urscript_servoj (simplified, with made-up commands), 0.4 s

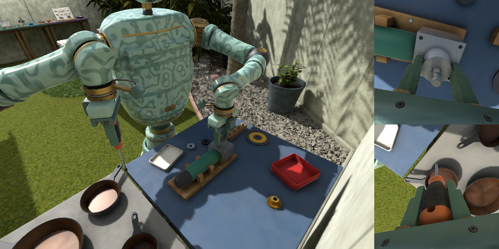R joints 91 65 -69 120 147 -136 -136, 399 -308 271, -1 -3 -100, 88 -47 1, 30. L joints 80 20 -88 98 109 -108 119, 442 48 98, 0 0 -100, -12 99 0, 39. Torso joints 345. Base. Camera 839 -375 585, -67 45 -58, 59 81 -5
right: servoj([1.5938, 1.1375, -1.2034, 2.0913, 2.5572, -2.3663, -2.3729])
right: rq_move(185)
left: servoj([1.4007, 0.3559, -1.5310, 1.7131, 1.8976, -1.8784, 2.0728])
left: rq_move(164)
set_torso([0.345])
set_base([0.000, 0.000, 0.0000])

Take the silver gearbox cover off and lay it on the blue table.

right: servoj([1.5945, 1.1385, -1.2033, 2.0929, 2.5580, -2.3663, -2.3721])
right: rq_move(255)
left: servoj([1.4121, 0.3552, -1.5301, 1.7137, 1.9116, -1.8838, 2.0764])
left: rq_move(188)
set_base([0.000, 0.000, -0.0001])
